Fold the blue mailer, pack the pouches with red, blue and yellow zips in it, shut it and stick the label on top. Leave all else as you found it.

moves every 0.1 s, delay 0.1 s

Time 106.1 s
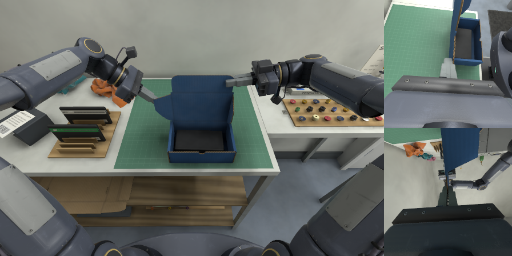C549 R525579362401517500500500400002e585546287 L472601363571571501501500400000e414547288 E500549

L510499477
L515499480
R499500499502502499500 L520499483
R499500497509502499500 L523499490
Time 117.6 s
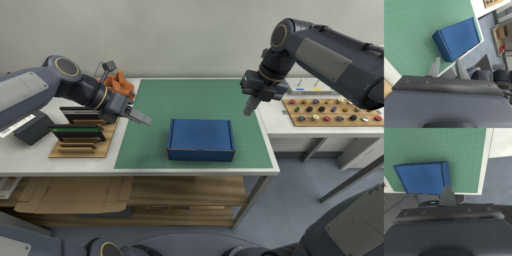C549 R542600350479598500598521498000e573536274 L462600342563576517572452450035e416537258 E500549

L445492508494476493497
L445494506494477492500
L445496504495478492500
L446498502496480492500
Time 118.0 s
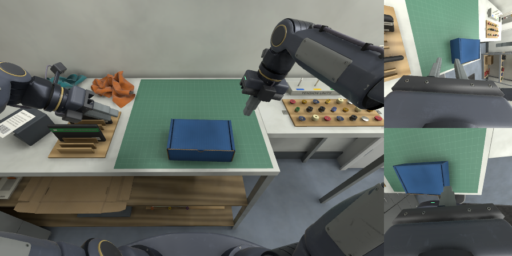C549 R542600350479598500598521498000e573536274 L438597346563571533578439483032e418535253 E500549

L445499500498481491500
L445502497499483491500
L446504495500485491500
L445505494501486491500
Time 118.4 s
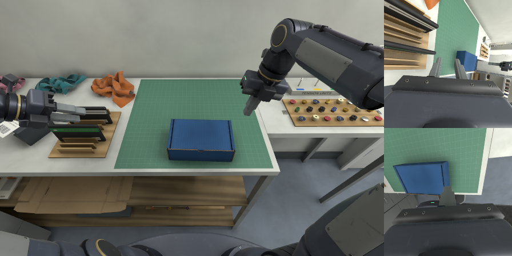C549 R542600350479598500598521498000e573536274 L414598345561564547570429506032e417536253 E500549

L445505493502486491500
L444506492502486490500e478511505
L445506493502486490500
L444505493502486490500
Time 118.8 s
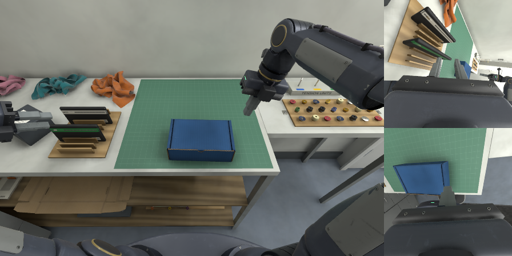C549 R542600350479598500598521498000e573536274 L390601343558554561556419517032e410539256 E500549

L444505493501486490500
L445506493501486491500
L444506493502485491500
L445506493502486491500
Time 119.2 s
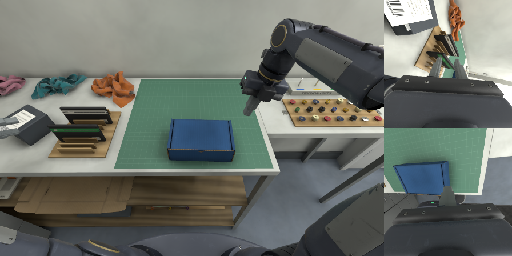C549 R542600350479598500598521498000e573536274 L365603340551544574539412526032e399547258 E500549

L447508494502487491500
L450512496502488492500
L454517499501489493500
L462526504501492495500
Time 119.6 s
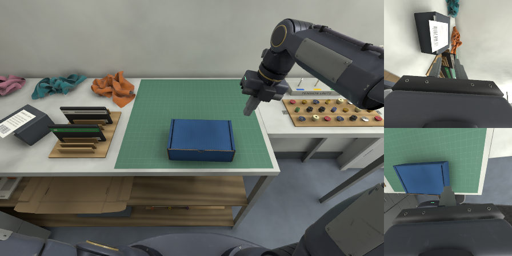C549 R542600350479598500598521498000e573536274 L344607338542537583524407529032e387558260 E500549

L470531507501495497500
L484521507
L497507505
L503499502
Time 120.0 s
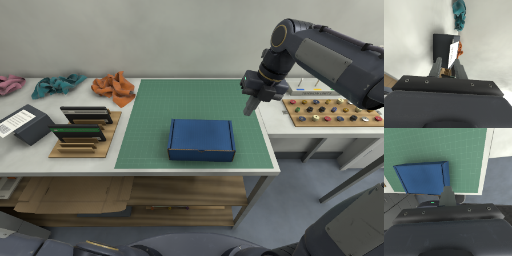C549 R542600350479598500598521498000e573536274 L331619341538534586516406530032e378571263 E500549

hold
hold
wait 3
L502498499
hold
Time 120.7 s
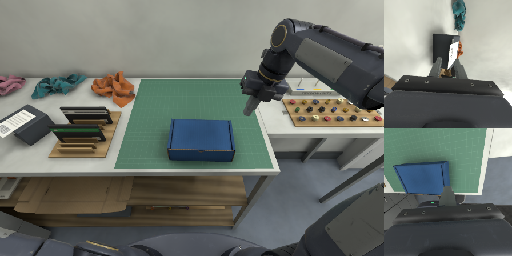C549 R542600350479598500598521498000e573536274 L332619341537534586516406530032e378571263 E500549

hold
L501498499
hold
L502499501500500500494
L505501508
L509502515500499500490
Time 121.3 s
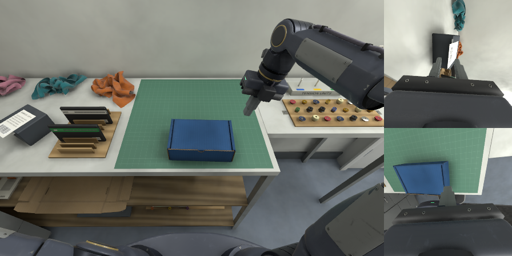C549 R542600350479598500598521498000e573536274 L332618341537534586516406530032e378571263 E500549

L510499517
L509495516
L506495510
hold
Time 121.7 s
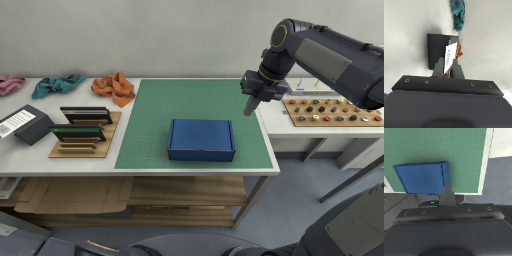C549 R542600350479598500598521498000e573536274 L336618349537534586516406530022e379569266 E500549

hold
L501499499500500500478
hold
hold
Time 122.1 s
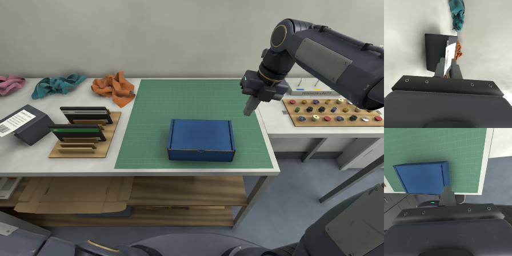C549 R542600350479598500598521498000e573536274 L336618349537534586516406531008e380569266 E500549

hold
hold
hold
L501499498
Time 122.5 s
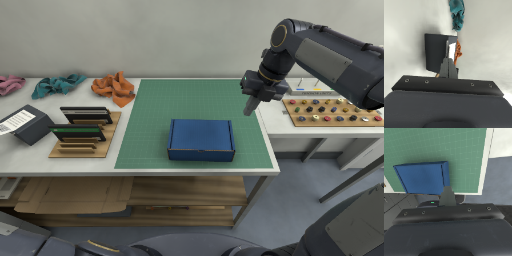C549 R542600350479598500598521498000e573536274 L336618350537534587516406530000e380569266 E500549

L498497492
L494494486
L491490479
L491487480
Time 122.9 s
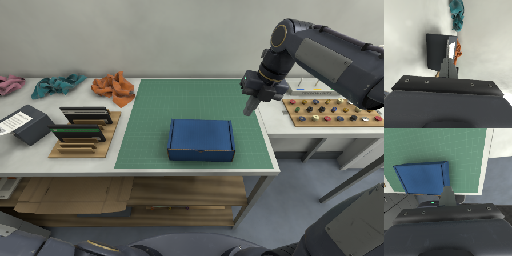C549 R542600350479598500598521498000e573536274 L334617346537534587516406530000e380569265 E500549

L492485481
L493482480
L497478483
L502475486
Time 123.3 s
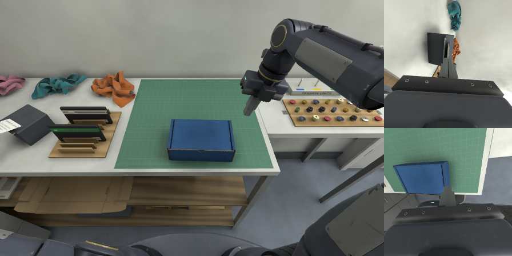C549 R542600350479598500598521498000e573536274 L331610338537534586516406531000e380568262 E500549

L506474490
L508474493
L506483496
hold
